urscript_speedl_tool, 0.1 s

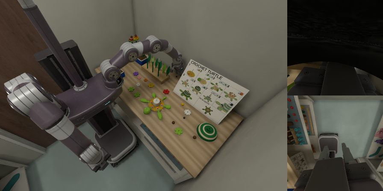R -239 754 130, 1 100 -1, -64 0 -77, 44. L 281 824 888, 23 96 16, 59 0 -81, 24. Base. Camera 876, -4 79 61, 100 4 0

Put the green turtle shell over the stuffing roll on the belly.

speedl(in_tool([0.000, 0.000, 0.000, 0.00, 0.00, 0.00]), a=5) # right
rq_move(137) # right
speedl(in_tool([-0.012, -0.012, 0.064, 0.00, 0.00, 0.00]), a=5) # left
rq_move(190) # left
set_base([0.000, 0.000, 0.00])
